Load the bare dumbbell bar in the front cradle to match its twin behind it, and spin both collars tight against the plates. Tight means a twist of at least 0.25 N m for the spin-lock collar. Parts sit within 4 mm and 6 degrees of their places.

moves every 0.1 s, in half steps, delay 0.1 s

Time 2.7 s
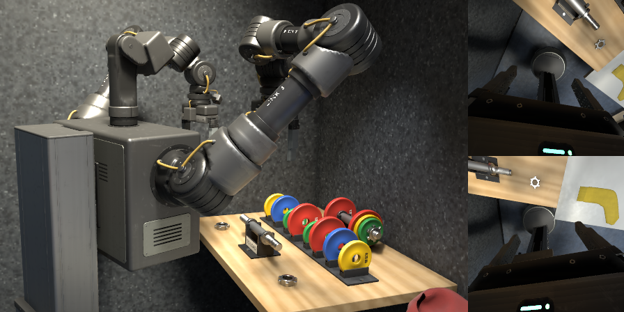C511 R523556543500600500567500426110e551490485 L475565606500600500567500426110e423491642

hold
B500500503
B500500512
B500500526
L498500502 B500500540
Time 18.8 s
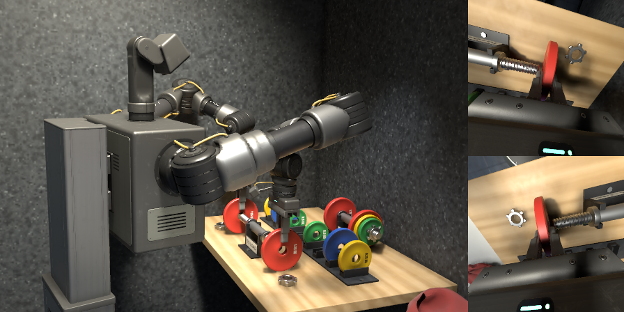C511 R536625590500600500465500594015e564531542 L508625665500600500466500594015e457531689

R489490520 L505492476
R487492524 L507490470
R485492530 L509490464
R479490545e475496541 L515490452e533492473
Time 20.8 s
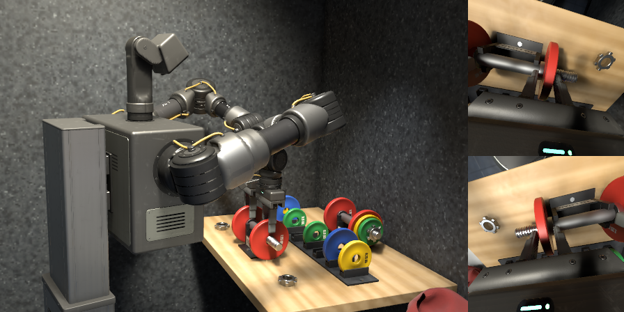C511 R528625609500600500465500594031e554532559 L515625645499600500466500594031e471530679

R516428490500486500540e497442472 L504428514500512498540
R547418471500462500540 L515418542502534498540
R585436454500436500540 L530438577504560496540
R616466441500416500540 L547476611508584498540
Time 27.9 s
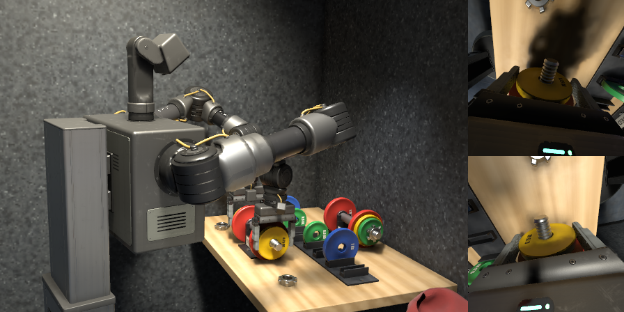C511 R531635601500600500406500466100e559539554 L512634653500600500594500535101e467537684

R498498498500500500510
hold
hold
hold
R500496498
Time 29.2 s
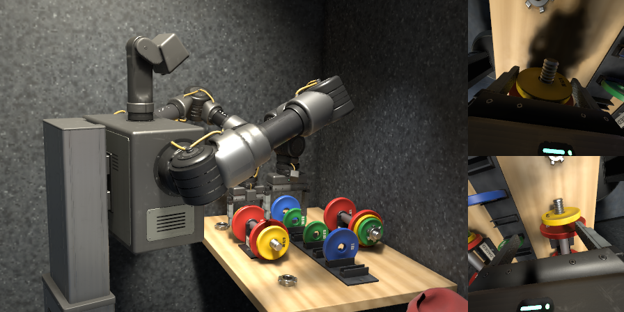C511 R544613611500600500406500466110e554524553 L512635653500600500594500535101e467537684

R597516593e454536575
R594532587e444554588
R582550574
R564566556
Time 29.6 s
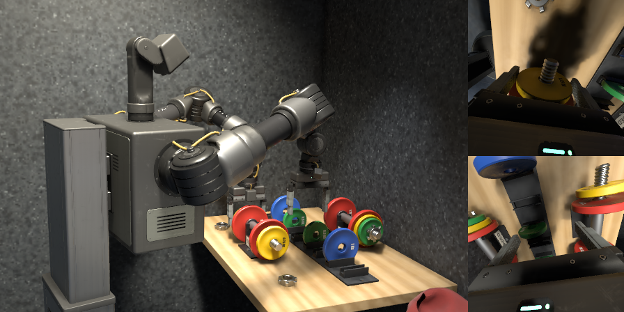C511 R562618628499600499406499466110e544533569 L512635653500600500594500535101e467537684

R539580535
R518586516
R504584504
R500572500
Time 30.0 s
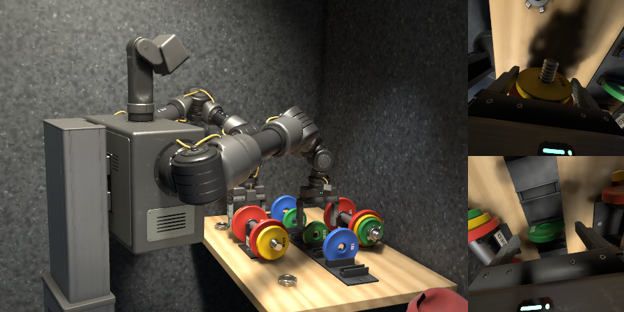C511 R568634633499600500406499466110e540548577 L512635653500600500594500535101e467537684

R498544500
hold
hold
hold
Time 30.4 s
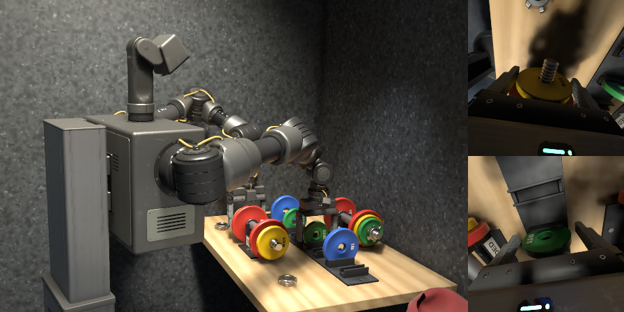C511 R568639633500600500406500466110e540552577 L512635653500600500594500535101e467537684

R500498498
R500498498500500500460 L498498498500500500510
R500498498500500500460
R498498498500500500460
R498500500500500500460
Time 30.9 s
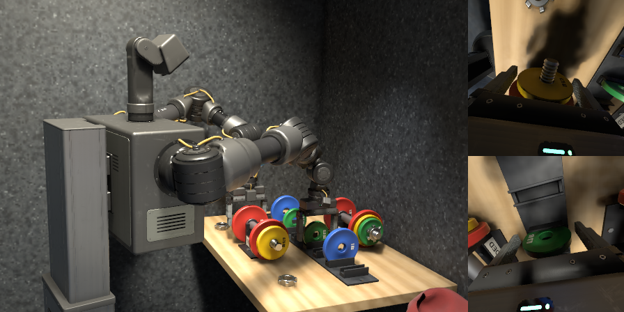C511 R568639633500600500406500466094e540552577 L512634653500600500594500535110e467537684

R500500500500500500460
R500500500500500500490
R500490500500500500490 L498486502
R498470500500500500490 L498458504
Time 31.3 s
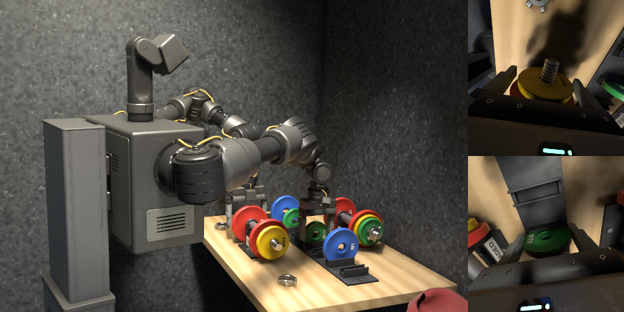C511 R568639632500600500406500466086e540552577 L512634653500600500594500535110e467537684

R484452492 L510424512e484442492
R453440477 L531400519
R442442444 L563410530
R459450405 L601446537
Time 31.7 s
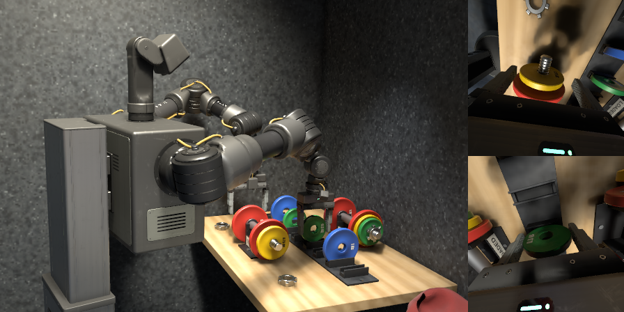C511 R562631630500600500406500465086e546540570 L516619656501600500594499535110e465526681

R483464374 L629484545
R492476362 L641504546
R476488365 L633522544
R447502377 L611544541502500500500
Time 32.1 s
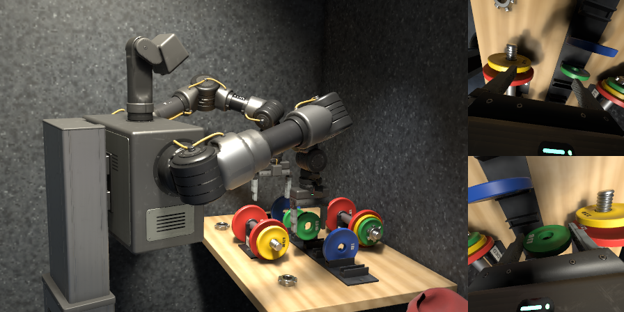C511 R558625607500600500406501465086e562532547 L540616665500600500594501535110e482530667

R419520398 L579568532
R410538426 L545586521
R419544452 L518592510
R433538472 L502590506
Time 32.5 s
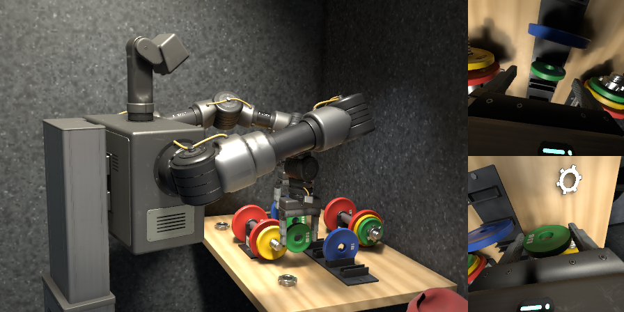C511 R544630589500600500406501465086e567535539 L554629670499600500594501535110e494545655

R458522485 L498566502
R478512495e496506510 L498532500
R492502500e496496506
R498498502
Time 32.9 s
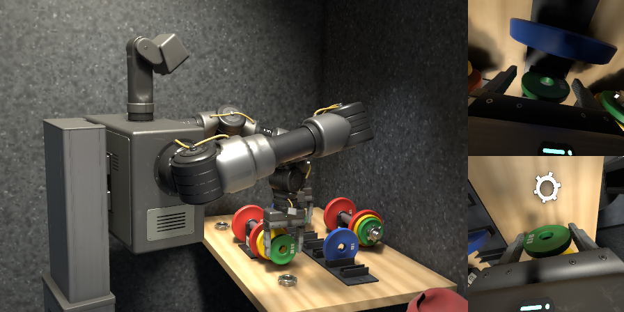C511 R536635586500600500406500465086e566537542 L554639670500600500594500535110e495551656

hold
hold
hold
L498500500500500500460
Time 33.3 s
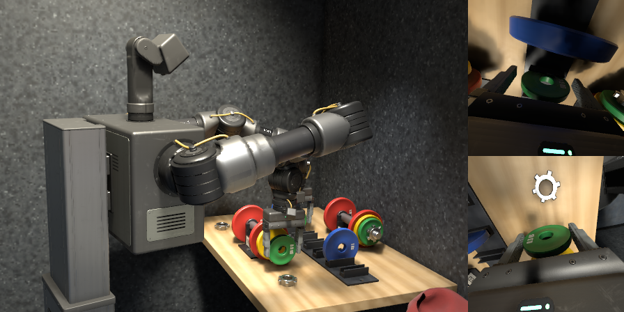C511 R536635587500600500406500466086e566537542 L554639670500600500594500535110e495551656

L498500500500500500460
L500500500500500500460
L500500500500500500460
L500500498500500500460
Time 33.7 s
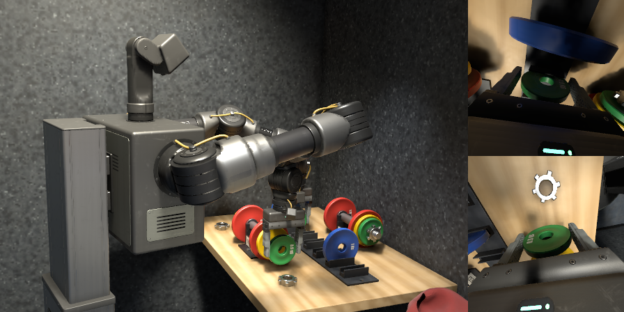C511 R536635587500600500406500466086e566537542 L554639670500600500594500535086e495551656

L498500498500500500490
L498496498500500500490
L498478498500500500490
L492458498
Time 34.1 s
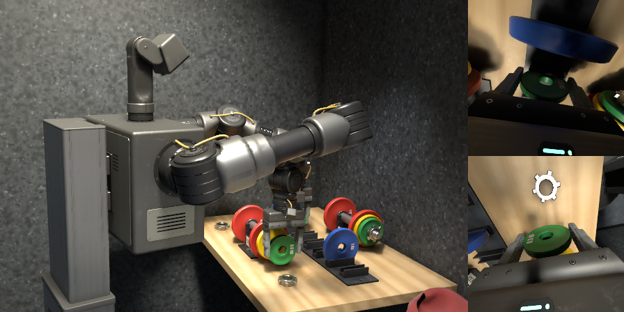C511 R536635587500600500406500466086e566537542 L554639670499600500594501535086e495550656

L466442491
L431438482
L398438491498502502500
R496496500 L376444507494502506500
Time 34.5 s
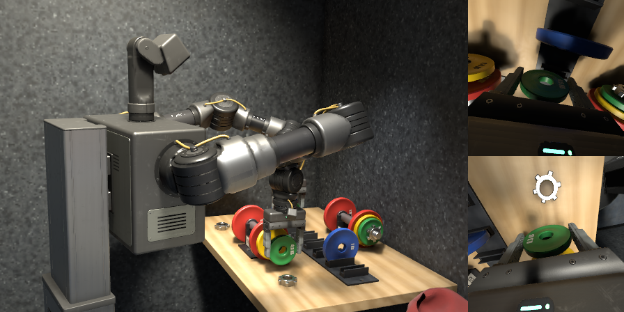C511 R536635587500600500406500466086e566537542 L543628668499600501594500534086e484538668

L362466518494500510500
L360492514494498512500
L376524499494500512500
L398544485496500510500
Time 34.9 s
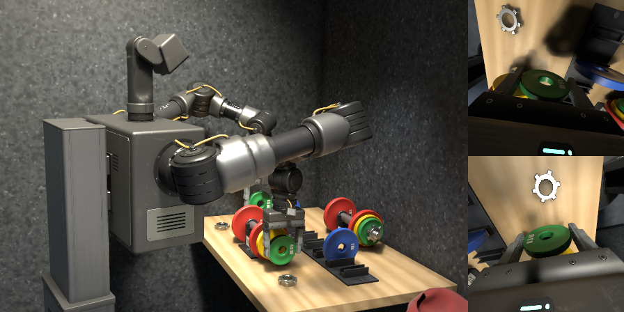C511 R536635587500600500406500466086e566537542 L518626671493600497594507534086e467533684

L423546480496500508500
L447536481498500506500
L472520487498500504500
L490508490
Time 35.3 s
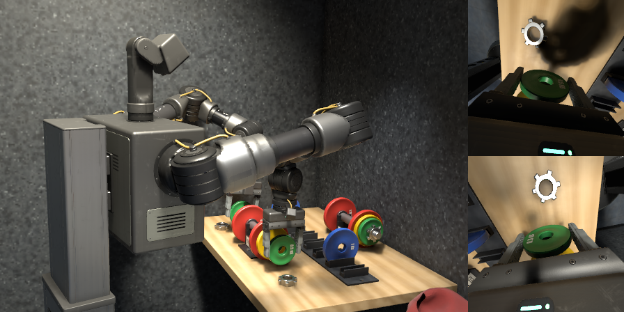C511 R536635587500600500406500466086e566537542 L506635668489599496593512534086e462538688

L500500494
hold
hold
hold
R498496506 L502494498
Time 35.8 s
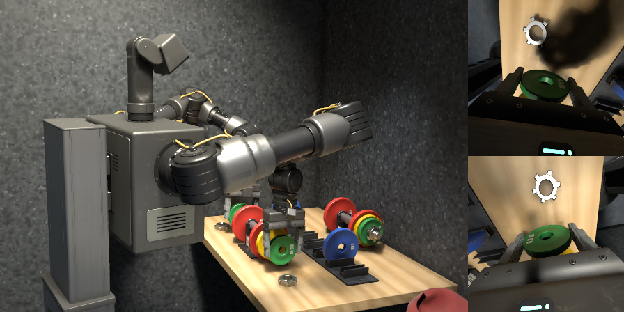C511 R536635587500600500406500466086e566537542 L506635667488599496593512534086e462538688

R496498512502500500500 L504494496
R492498518 L506494492
R491498520 L504496490
R489496526 L506496484
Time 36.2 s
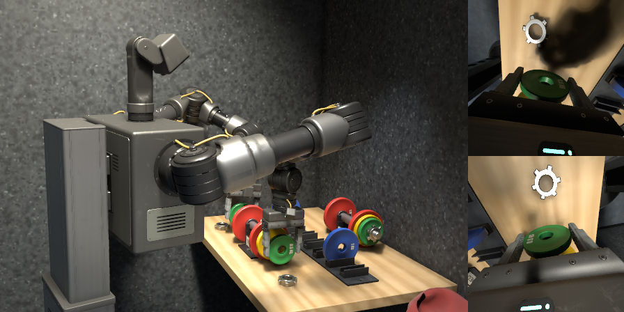C511 R536635589500600500406500466086e565538544 L507635666488599496593512534086e464538687

R487496532 L505496480
R483496540 L509496472
R483500544 L513496466e522496483
R485498536 L515494458e524494481
